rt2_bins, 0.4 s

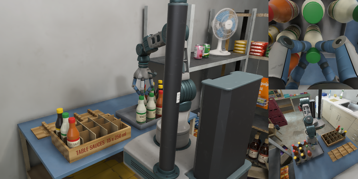R 478 -197 167, 0 0 -100, 70 72 0, 19, tips 0 -19 155, 19 0 155, 0 19 155, -19 0 156. Base. Camera -469 641 613, 73 -60 -32, -63 -78 1

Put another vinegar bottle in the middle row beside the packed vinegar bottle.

0 127 128 156 128 128 128 249 128 128 128 128 128 128 128 128 128 128 128 128 128 128 128
